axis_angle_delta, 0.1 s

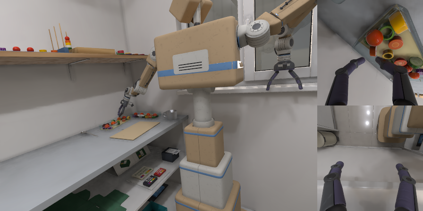R 248 -381 227, 0 0 -100, 0 100 0, 126, tips 0 -74 146, 0 74 147. L 66 819 63, -35 41 -84, -50 -84 -20, 24, tips 0 21 146, 0 -20 147. Base. Camera -919 -366 381, 79 59 -18, 57 -81 -12

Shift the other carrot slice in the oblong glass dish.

right position: 0.0 0.0 0.0
left position: -0.1 0.0 -2.0; rotation: -0.19 0.05 0.98 0.4; thumb: 0.0 0.1 0.0; index: 0.0 -0.1 0.0
base: 0.0 0.0 0.0
